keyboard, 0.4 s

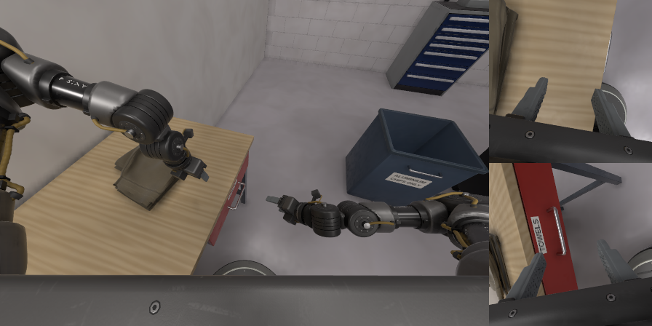R 122 601 265, -50 69 52, 69 68 -24, 70. L -165 473 319, 11 96 25, 91 0 -41, 60. Base. Head 0 52. Camera 1416, 0 79 62, 100 0 0

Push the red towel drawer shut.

R> d13 r10 s6 k1 q1 l1
